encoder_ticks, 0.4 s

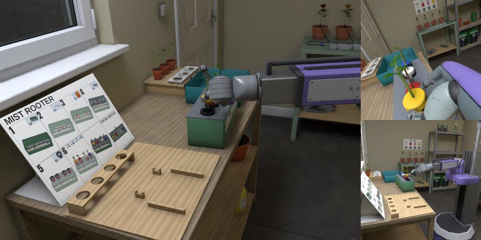R joints -20 88 76 -62 -92 160, 664 14 189, 70 -40 -58, -50 -87 -1, 19, tips 15 20 122, 14 75 123, 7 33 70, -8 28 64, -17 31 57. Torso joints 610. Camera 338 1007 616, 37 -82 -44, -92 -39 -5
1815,3054,76,1345,1000,3868,19,15,20,122,14,75,123,7,33,70,-8,28,64,-17,31,57,610

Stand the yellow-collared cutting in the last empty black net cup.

1813,3017,79,1333,1015,3903,4,16,34,119,16,61,121,7,32,70,-8,28,63,-16,31,58,610
